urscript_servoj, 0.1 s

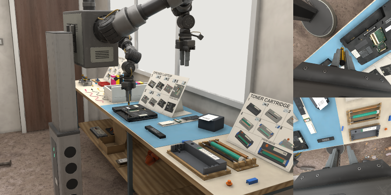R joints 128 40 -124 123 -69 20 -12, 449 -291 1241, 0 0 -100, -1 -100 0, 30. L joints 77 24 -115 122 -70 -26 132, 352 174 960, 0 0 -100, 82 58 0, 14. Torso joints 931. Base. Camera -498 -1609 1457, 47 85 -24, 88 -48 0
servoj([2.2360, 0.6999, -2.1560, 2.1444, -1.1983, 0.3463, -0.2043]) # right
rq_move(186) # right
servoj([1.3444, 0.4138, -2.0076, 2.1301, -1.2189, -0.4554, 2.2991]) # left
rq_move(224) # left
set_torso([0.931])
set_base([0.000, 0.000, 0.0000])

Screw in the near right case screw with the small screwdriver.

servoj([1.3509, 0.4134, -2.0040, 2.1326, -1.2223, -0.4469, 2.3019]) # left
rq_move(255) # left
set_base([0.000, 0.000, -0.0002])
